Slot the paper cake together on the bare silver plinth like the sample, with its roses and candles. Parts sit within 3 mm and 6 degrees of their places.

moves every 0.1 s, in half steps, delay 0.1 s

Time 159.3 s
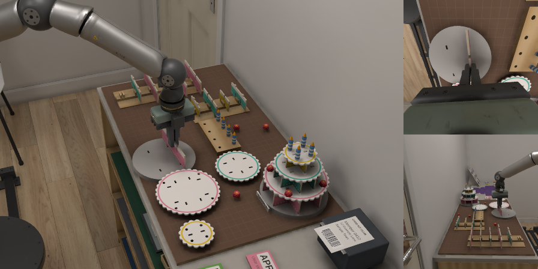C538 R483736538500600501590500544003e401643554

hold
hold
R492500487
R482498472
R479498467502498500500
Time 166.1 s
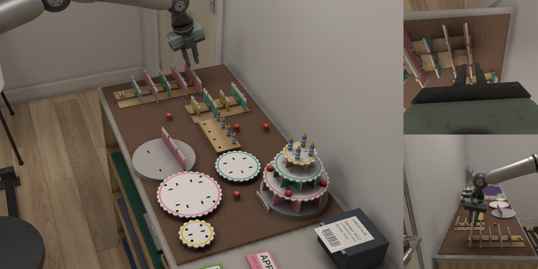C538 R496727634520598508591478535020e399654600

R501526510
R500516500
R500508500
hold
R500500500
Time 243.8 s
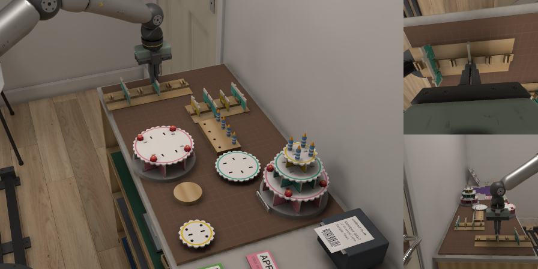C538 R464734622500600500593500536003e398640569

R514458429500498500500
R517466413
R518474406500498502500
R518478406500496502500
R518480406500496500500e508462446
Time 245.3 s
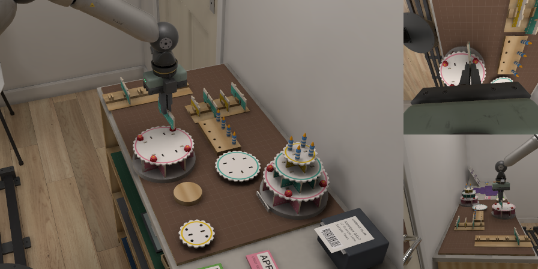C538 R479718547500600500590500544003e402615531

R510520444
R506526471
R502524490
R500516500
R500508502
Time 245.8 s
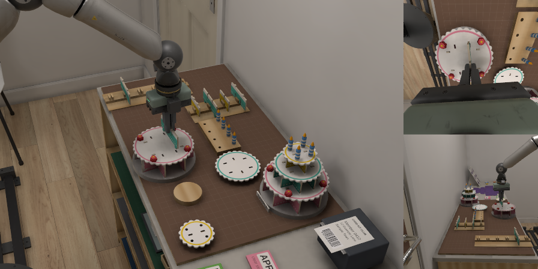C538 R481724537499600500590501544003e405617528

hold
R500502500
hold
hold
hold
R500502500503500495500
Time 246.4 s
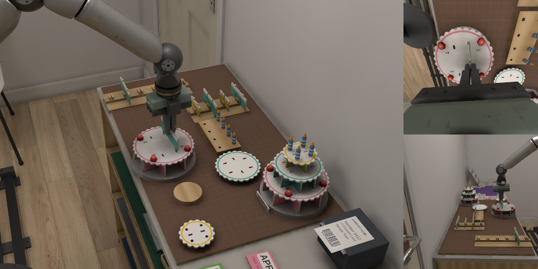C538 R481724537500600500590500544003e405618528

R500506500504500489500
R500506500
R498504500
R498504498
R495502497
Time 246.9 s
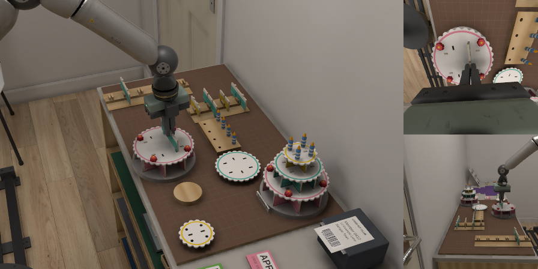C538 R480726537504600502590495544003e404616527

R498504498498500502500
R500504502499500506500
R502508502497500509500
R502508502497500507500
R502508502
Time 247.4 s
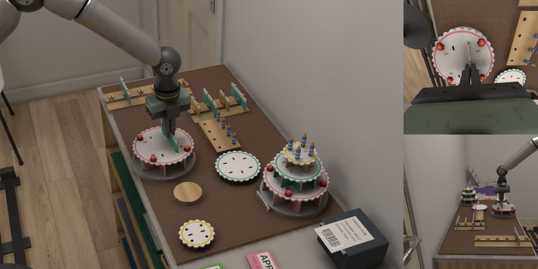C538 R481727537500600500590500544003e406618528

R502508500
hold
R500504500
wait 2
R500502500500500500517
R500500500
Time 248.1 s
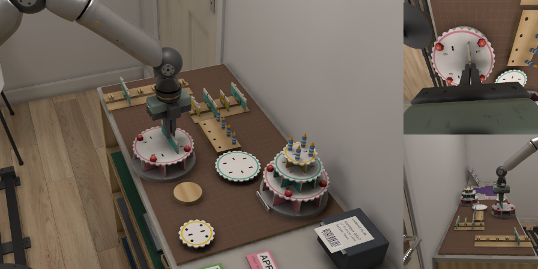C538 R481728537500600500590500544003e406619528

hold
hold
hold
hold
R500476500
R503454506
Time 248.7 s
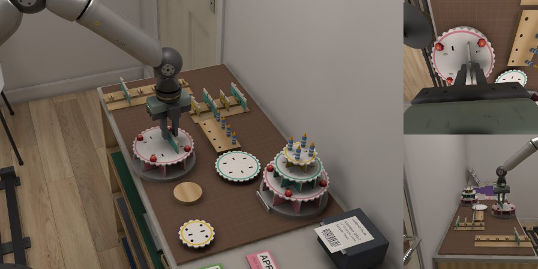C538 R481726537500600500590500544020e405618528

R514450528
R527462557502500498500
R538474577503502493500
R543482589503504491500
R546490592505504491500
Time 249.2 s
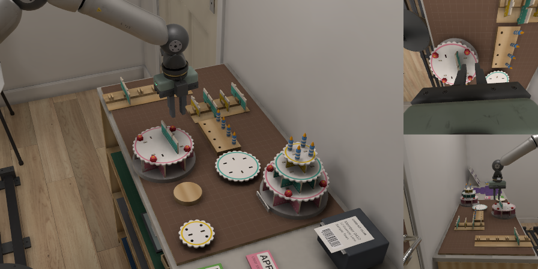C538 R488716553504600502590496542020e405621534

R544498595504504489500
R546502594504504489500
R547506596504504489500
R546512592506504489500
R544518591506504487500
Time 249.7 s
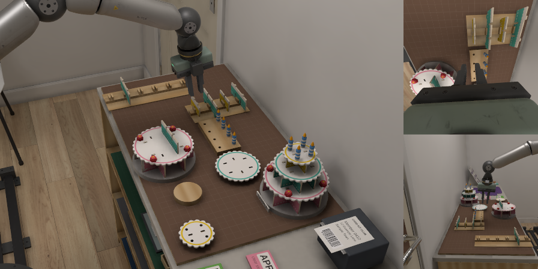C538 R501717579513599506591486539020e411635546

R543528587504504489500
R540538581503504491500
R531548558503502493500
R517552536
R509542517502502498500
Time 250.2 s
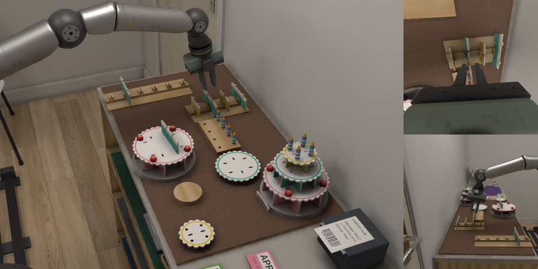C538 R510728597520598508591479536020e417658554

R505532505
R502516500
R502506498
R500502500
hold
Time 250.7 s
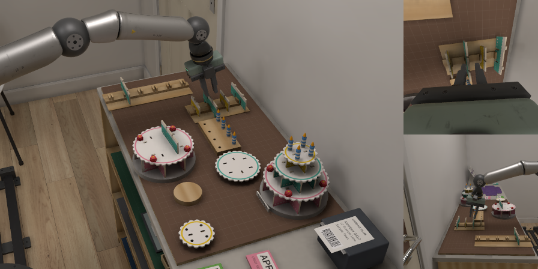C538 R510732598520598508591478535020e418661554

hold
R500528498
R500550498500498498500
R500542500
R496516501500500502500
R489504496499500506500
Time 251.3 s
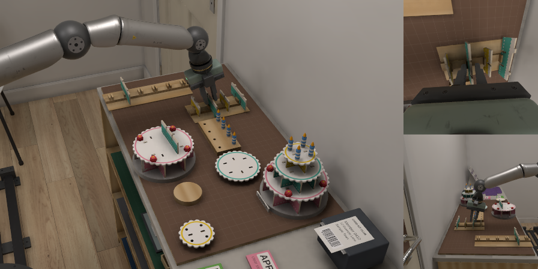C538 R510740598520598508591478535020e418664555

R483502492497500509500
R479500493495500509500
R479498493496500511500
R476500491496500511500
R478502491496500511493
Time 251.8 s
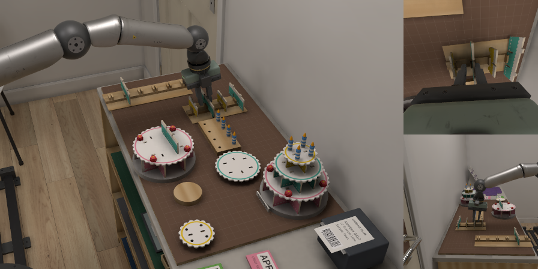C538 R505740596512599505592487536020e418663555

R478502491496500511500
R478502491498500510500
hold
R494502499498500502500
R498502500
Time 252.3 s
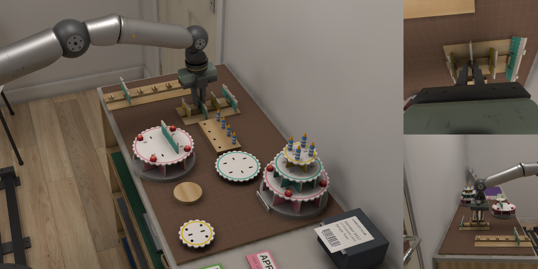C538 R501740594506600502593494536013e418662554

R498502500500500502487
hold
hold
R500502500
hold
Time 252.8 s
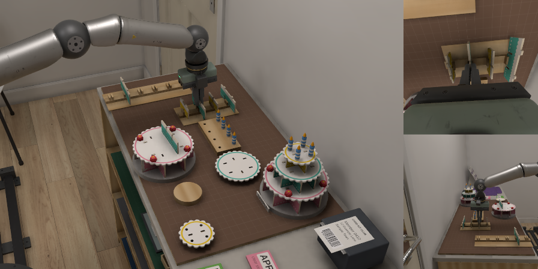C538 R501740594505600502593495536003e418663554

hold
hold
R500480500
R500456498
R494434485
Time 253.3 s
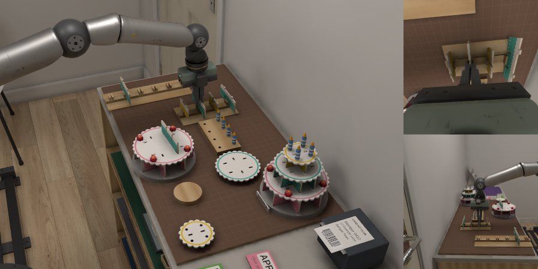C538 R501735594505600502593495536003e418660554

R485430468
R476430449498498500500
R470434436498496502500
R465442426
R462450421498498502500
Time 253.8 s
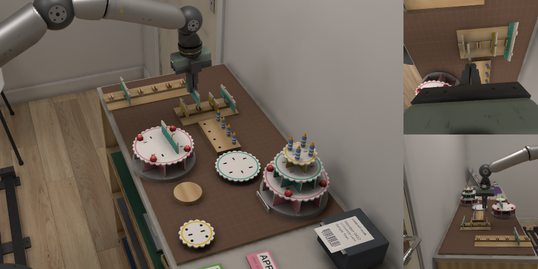C538 R494718579504600502592495538003e410634547

R459460415499496504500
R459470413499496504500
R458476411498496502500
R457480411498496502500
R456490409499496504500e471452452
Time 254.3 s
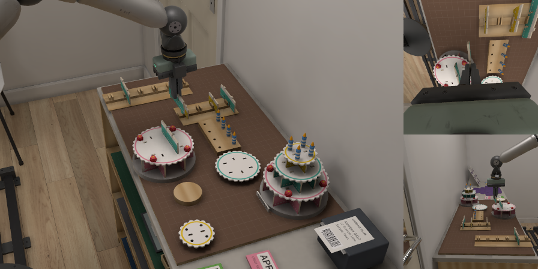C538 R482709555502600501591498542003e400615535

R458502411e477462453
R461522417498498502500
R463540425498498502500
R474550445498498502500
R485552468
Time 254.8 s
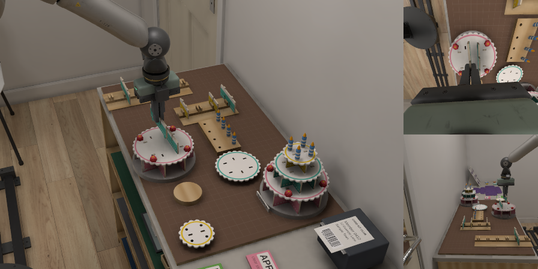C538 R472716534500600500590500544003e397609526

R494546487
R499532496
R500516500
R500508500
hold
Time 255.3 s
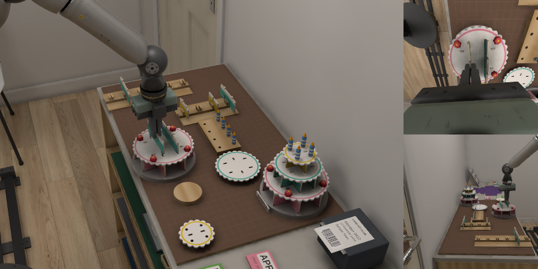C538 R472724532500600500590500544003e399612526

hold
hold
R500504500503500493500
R500506500504500489500
R500504498503500493500
R500504500
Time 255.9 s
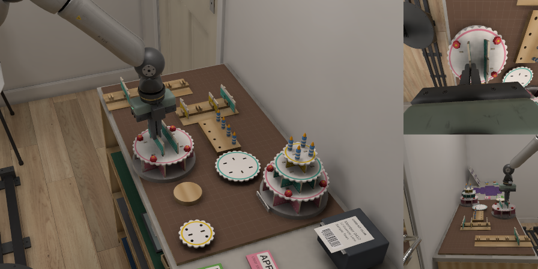C538 R471725532504600502590495544003e398610525

R496504499
R494504499
R498504500498500502500
R500506500497500507500
R502508502497500509500
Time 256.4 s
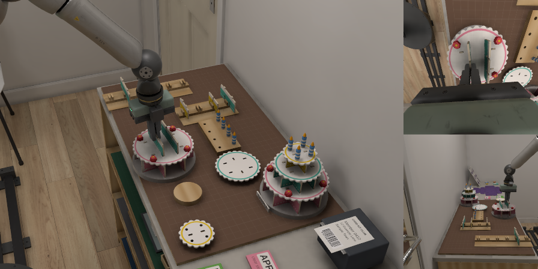C538 R471726532504600502590496544003e399611525

R502508502497500507500
R502508500
R500506500
R500504500
hold
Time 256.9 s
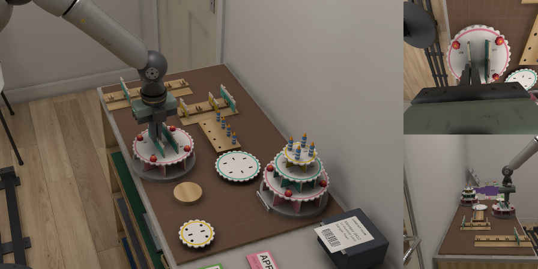C538 R472727532500600500590500544003e401613526

hold
R500502500500500500517
R500500500
hold
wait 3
R500474500
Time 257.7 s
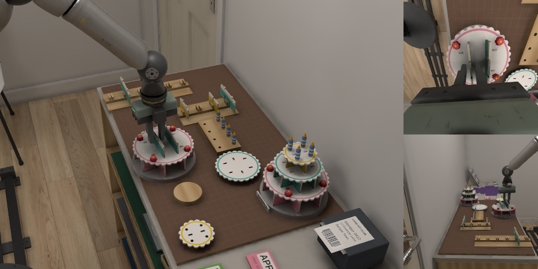C538 R472728532500600500590500544020e401613526

R499452506
R487450532502500502500
R475464564
R467478588504502501500
R462490597507504503500
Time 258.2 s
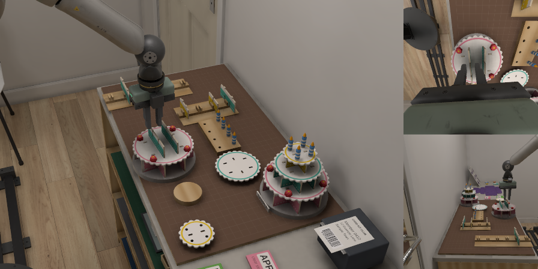C538 R468717542499600502590500544020e394608529

R462498601509504505500
R459504605511502504503
R459506605511502504500
R461508603511504504500
R461510603511504506500
